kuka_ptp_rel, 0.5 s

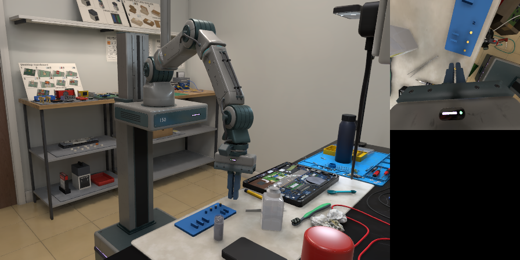R joints 15 65 -3 74 -2 37 -127, 666 -203 35, 6 -9 -99, -93 -38 -3, 4. Torso joints 566. Base. Camera 1150 -847 409, -69 69 -23, 70 71 2

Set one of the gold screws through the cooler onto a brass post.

PTP_REL {A1 -16.18, A2 -1.77, A3 -16.38, A4 13.65, A5 -6.31, A6 -21.36, A7 11.65}
GRIP(5.4)
